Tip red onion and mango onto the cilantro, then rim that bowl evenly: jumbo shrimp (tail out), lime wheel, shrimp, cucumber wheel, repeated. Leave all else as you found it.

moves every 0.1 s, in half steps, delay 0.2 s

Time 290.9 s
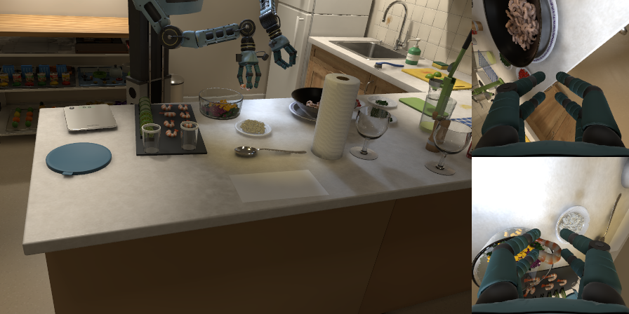C528 R524633645512592464539462416027t519478631i519522631m481525631r481475631e442595665 L572624714552581473430558540015t519516631i519485631m481484631r481515631e536553800

R490538502m500472489r500527490
R490534502
R491528500m500471489r500528490
Rr500528489
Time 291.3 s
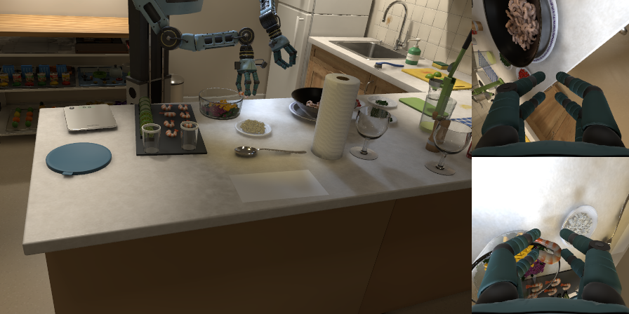C528 R523640646511592463539462416027t519478631i519522631m481524631r481475631e440596666 L572624714552581473429558540015t519516631i519485631m481484631r481515631e536553800

Rr500529489
Rm500471488
Rm500470488r500530489
Rr500530488
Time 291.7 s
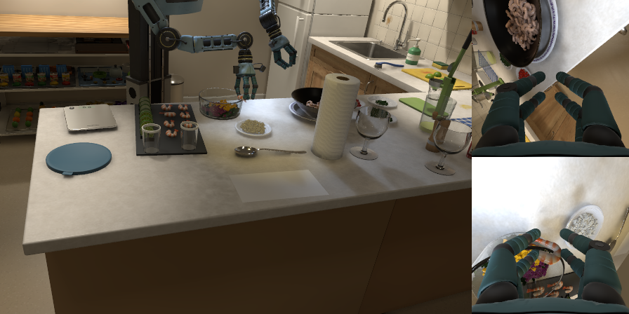C528 R523643646511592463539462416027t519478631i519522631m481524631r481475631e440597666 L572624714552581473430558540015t519516631i519485631m481484631r481515631e536553800

hold
Rm500470487r500530488
Rm500469487r500531488
R496500498r500531487
hold
Rr500531487
Rm500469486r500532487
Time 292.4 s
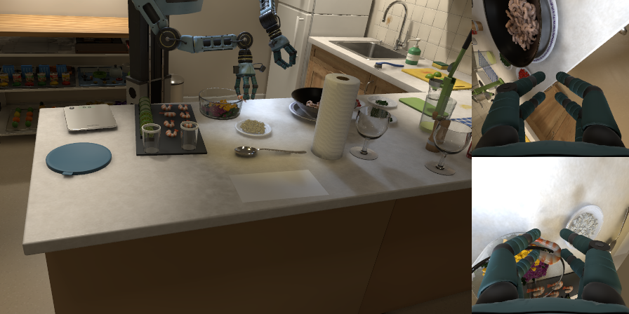C528 R523643646511592464539462416027t519478631i519522631m481524631r481476631e440597666 L572624714552581473430558540015t519516631i519485631m481484631r481515631e536553800

Rm500468486
Rr500532486
Rt500495500i500505500m500472488r500528488
Rt500487500i500513500m500481491r500519491
Rm500483492r500517492
Rm500485493r500515493
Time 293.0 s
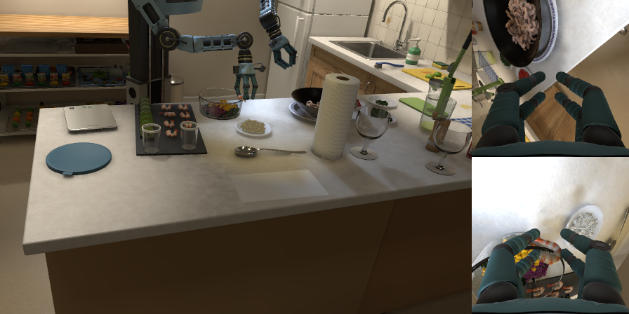C528 R523643645511592464539462416037t519473631i519526631m481524631r481476631e440597666 L572624714552581473430558540015t519516631i519485631m481484631r481515631e536553800

R498500499t500497500m500487494r500513494
Rm500488495r500511496
Rm500490496r500510497
Rm500492497r500508498
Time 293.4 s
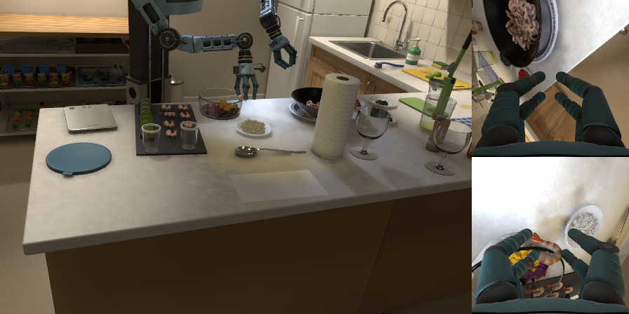C528 R523643645511592464539462416053t519465631i519534631m481525629r481476629e440597666 L572624714552581473430558540015t519516631i519485631m481484631r481515631e536553800

Rm500494498r500506498
Rm500495499r500504499
Rm500497500r500502500
Rm500498500r500501500
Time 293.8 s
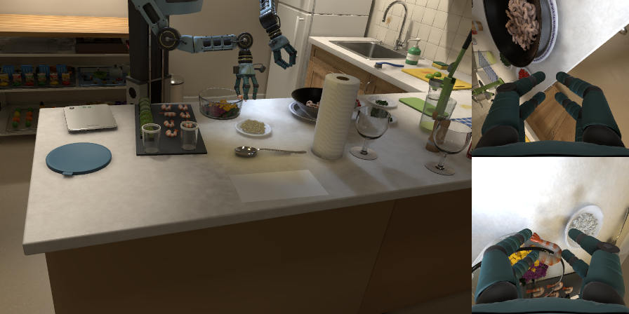C528 R523643645511592464539462416053t519465631i519534631m481525629r481475629e440597666 L572624714552581473429558540015t519516631i519485631m481484631r481515631e536553800

Rm500500501r500499501
Rm500502501r500498501
Rm500503501r500497501
Rm500505501r500496501
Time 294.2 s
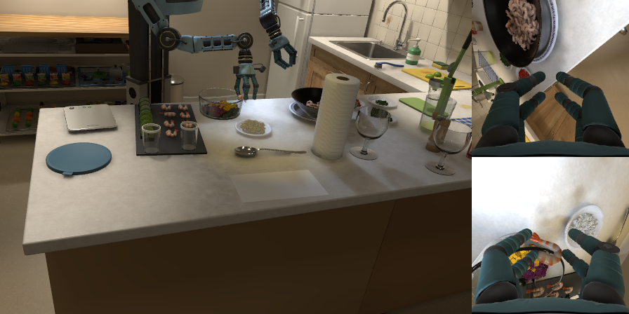C528 R523643645511592464539462416053t519465631i519534631m481527630r481473630e440597666 L572624714552581473430558540015t519516631i519485631m481484631r481515631e536553800

Rm500506501r500494501
Rm500506501
R496496500m500504500r500496500
R493482505
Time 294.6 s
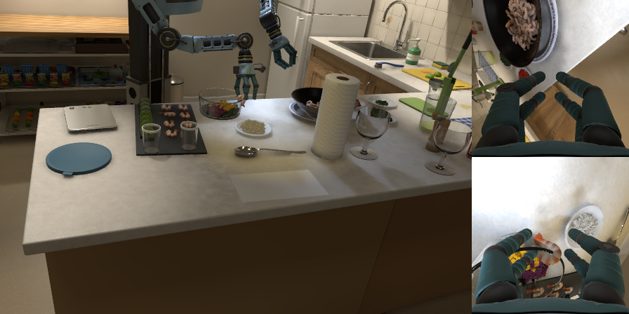C528 R523643645511592464539462416053t519465631i519534631m481533631r481468631e440597666 L572624714552581473429558540015t519516631i519485631m481484631r481515631e536553800

R488464510501498498500
R464456496510490498500
R435458470520480496500
R402474436527474495500
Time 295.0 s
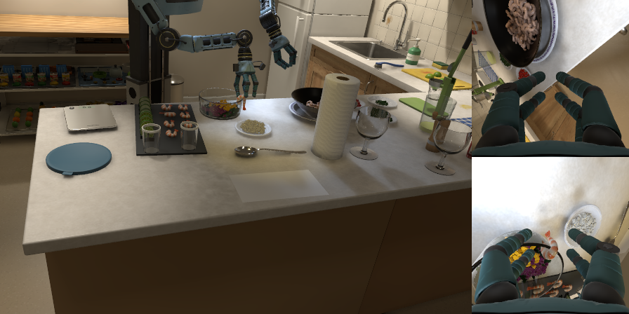C528 R521639646513593465540463416053t519465631i519534631m481535631r481465631e438598665 L572624714552581473429558540015t519516631i519485631m481484631r481515631e536553800

R383490411529472495500
R374504398529472496500
R374510395528472498500
R375516396527472500500
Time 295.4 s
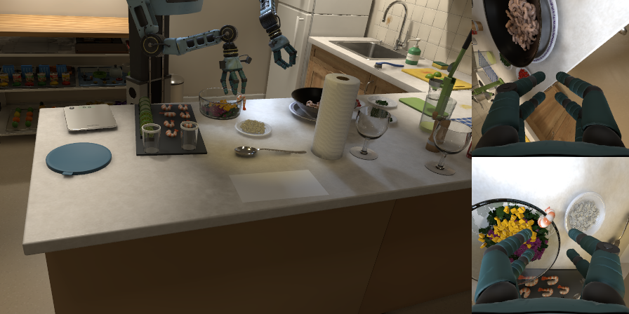C528 R505636635520597483552475418053t519465631i519534631m481535631r481465631e421604657 L572624714552581473430558540015t519516631i519485631m481484631r481515631e536553800

R377520397529472501500
R379528398528472503500
R383534399528472503500
R401540415525474503500
